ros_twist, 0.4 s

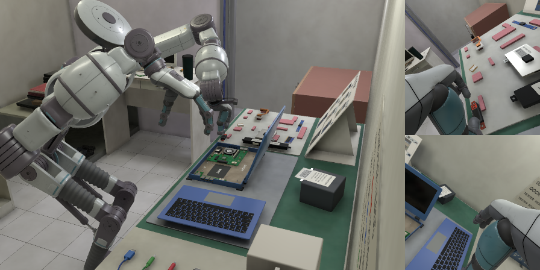R 560 -536 310, 1 0 -100, 97 -25 1, 119, tips 21 -14 152, 30 130 154, 6 130 155. L 646 32 38, 1 -1 -100, -21 -98 1, 29, tips 24 -24 133, 24 -92 135, 9 -55 93. Base. Camera 717 -1581 754, -9 91 -41, 100 10 -1

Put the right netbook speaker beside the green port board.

right_twist: {linear: {x: 0.000, y: 0.000, z: 0.000}, angular: {x: 0.00, y: 0.00, z: 0.00}}
right_gripper: {position: 0.119}
right_thumb: {thumb_x: 0.000, thumb_y: 0.000, thumb_z: 0.000}
right_index: {index_x: 0.000, index_y: 0.000, index_z: 0.000}
right_middle: {middle_x: 0.000, middle_y: 0.000, middle_z: 0.000}
left_twist: {linear: {x: 0.000, y: 0.002, z: -0.013}, angular: {x: 0.00, y: -0.01, z: 0.11}}
left_gripper: {position: 0.029}
left_thumb: {thumb_x: 0.000, thumb_y: 0.000, thumb_z: 0.000}
left_index: {index_x: 0.000, index_y: 0.000, index_z: 0.000}
left_middle: {middle_x: 0.000, middle_y: 0.000, middle_z: 0.000}
cmd_vel: {linear: {x: 0.000, y: 0.000}, angular: {z: 0.000}}
